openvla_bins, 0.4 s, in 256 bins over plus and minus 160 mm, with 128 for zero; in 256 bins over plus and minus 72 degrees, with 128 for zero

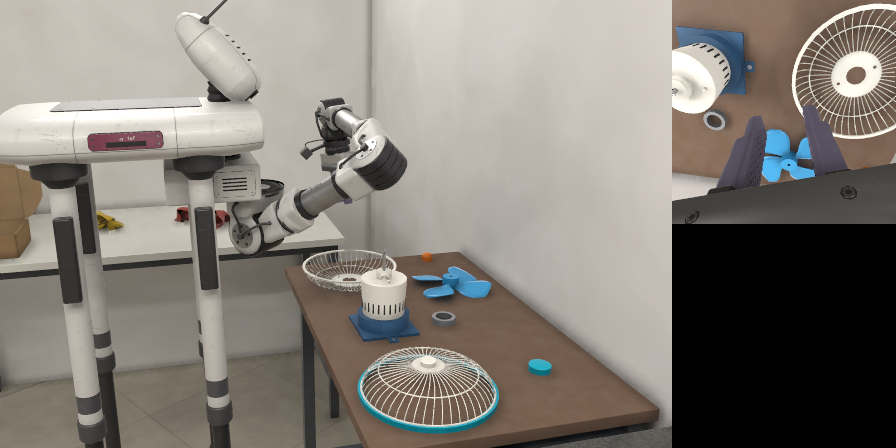R 20 -67 1701, 13 97 22, -51 -13 85, 32. Base. Camera 710, -1 -96 -29

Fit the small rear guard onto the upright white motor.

98 157 208 118 109 114 75 128 128 128
